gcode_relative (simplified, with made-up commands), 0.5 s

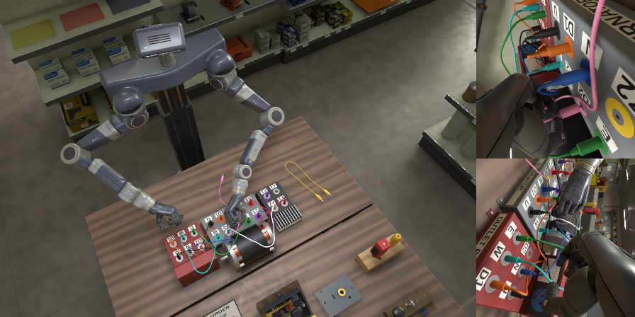R 511 -265 166, 69 -11 -71, 16 99 0, 14, tips 17 26 106, 17 68 108, 7 43 74, -10 40 66, -22 39 60. L 609 -3 93, 87 1 -50, -1 100 0, 0, tips 18 -36 107, 19 -55 109, 6 -44 74, -10 -40 66, -21 -39 59. Base. Camera 1184 -221 1587, -50 21 -84, 46 88 -5

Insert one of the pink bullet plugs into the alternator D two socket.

T1 G91 G1 X0.0 Y0.0 Z0.0 A0.0 B0.0 C0.0 S14.7
T2 G91 G1 X-0.7 Y0.1 Z-4.5 A0.0 B0.0 C0.0 S0.6
T2 M100 (thumb) 2.5 -18.6 -13.2
T2 M100 (index) 3.5 17.8 -14.3
T2 M100 (middle) 0.3 0.2 -3.6
T2 M100 (ring) 0.0 0.1 -3.8
T2 M100 (little) -0.3 -0.1 -3.1
